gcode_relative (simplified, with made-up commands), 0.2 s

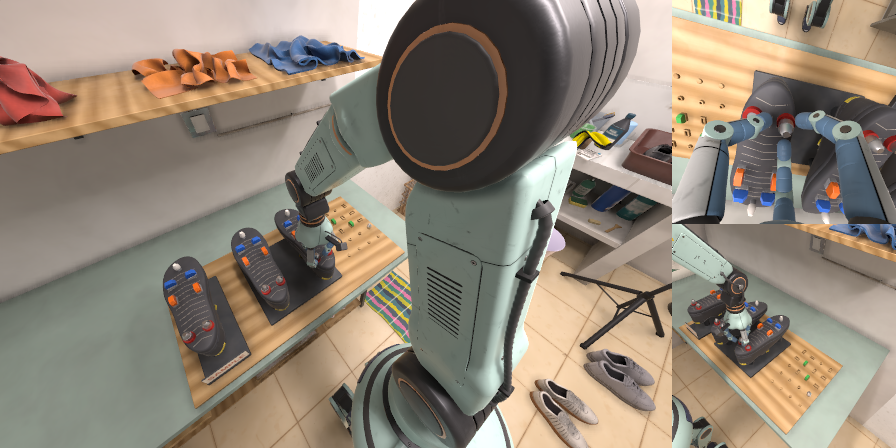R 357 -10 178, 0 0 -100, 29 96 0, 32, tips 0 -24 147, 20 12 146, -21 12 146. Base. Camera 35 163 714, 53 -40 -75, -60 -80 0

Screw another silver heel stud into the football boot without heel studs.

G91 G1 X0.0 Y0.0 Z0.0 A0.1 B0.0 C25.6 S32.1
